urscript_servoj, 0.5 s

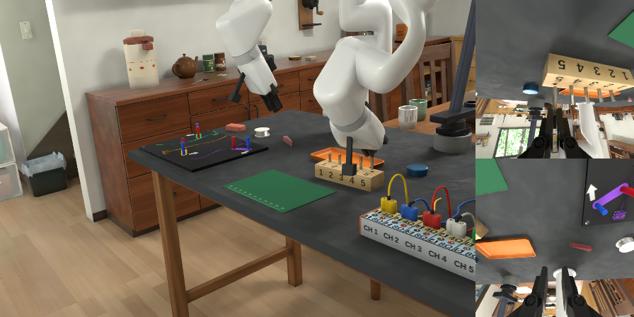R joints 40 2 -39 124 5 80 4, 404 -306 165, -44 5 -90, -8 -100 -1, 20. L joints 38 29 -19 106 39 89 27, 396 59 105, -68 -31 -67, 42 -91 -1, 4. Camera 1207 841 454, -48 -82 -31, -85 53 -8
servoj([0.7032, 0.0376, -0.6784, 2.1704, 0.0787, 1.3941, 0.0673]) # right
rq_move(198) # right
servoj([0.6676, 0.5112, -0.3384, 1.8477, 0.6859, 1.5533, 0.4686]) # left
rq_move(242) # left

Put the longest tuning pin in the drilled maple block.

servoj([0.6669, 0.5175, -0.3358, 1.8538, 0.6885, 1.5427, 0.4619]) # left
rq_move(255) # left
